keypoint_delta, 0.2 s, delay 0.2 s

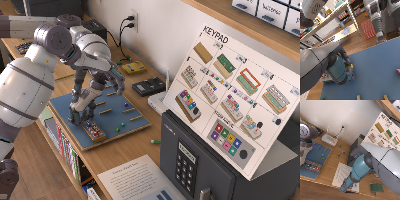R -163 678 1009, 0 100 0, 92 0 40, 119, tips 21 -14 152, 30 130 154, 6 130 155. L -268 989 1244, 0 100 0, 69 0 73, 2, tips 24 -41 133, 27 -72 136, 9 -54 87. Camera 1018, 1 57 82, 100 -1 0

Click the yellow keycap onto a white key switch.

R500500500 L501478499497501497503501503t500496498i500503499m500499495
